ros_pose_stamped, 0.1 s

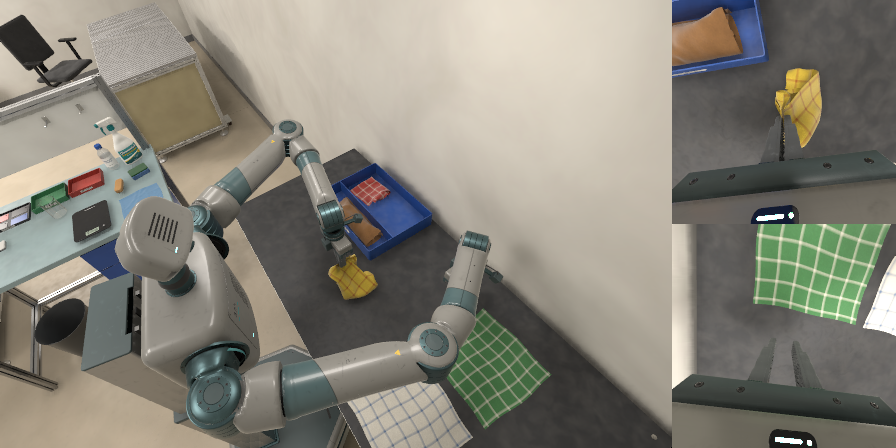R 741 -86 95, -6 -2 -100, -97 -25 7, 30. L 441 170 128, 1 0 -100, 18 -98 0, 3. Base. Camera 320 -497 1150, 12 63 -77, 93 -35 -13
right_pose: {position: {x: 0.7407, y: -0.0860, z: 0.0947}, orientation: {x: 0.789, y: -0.614, z: -0.020, w: 0.027}}
right_gripper: {position: 0.0298}
left_pose: {position: {x: 0.4411, y: 0.1701, z: 0.1281}, orientation: {x: 0.996, y: 0.088, z: 0.003, w: 0.001}}
left_gripper: {position: 0.0033}
base: {forward: 0.0000, left: 0.0000, turn_left: 0.000}

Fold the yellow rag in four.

right_pose: {position: {x: 0.7407, y: -0.0860, z: 0.0946}, orientation: {x: 0.789, y: -0.614, z: -0.020, w: 0.027}}
left_pose: {position: {x: 0.4350, y: 0.2073, z: 0.1331}, orientation: {x: 0.996, y: 0.088, z: 0.003, w: -0.001}}
left_gripper: {position: 0.0000}
